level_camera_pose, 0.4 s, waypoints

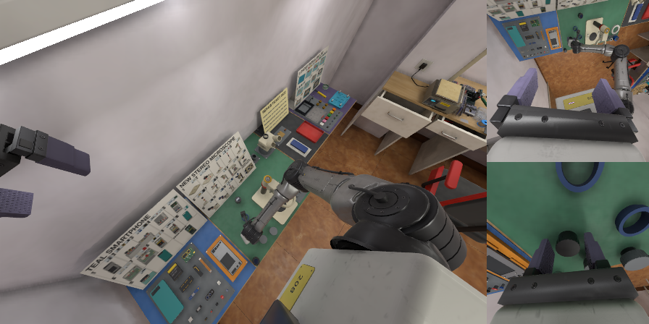R 38 945 49, 0 100 0, 83 0 56, 53. L -277 218 78, 27 96 5, 82 -26 51, 94. Base. Camera 971, 0 89 46, 100 0 0
R510736262500600500583500556053 L431555270527596505582474551094 B500500500

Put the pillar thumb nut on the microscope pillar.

R510738262500600500583500556053
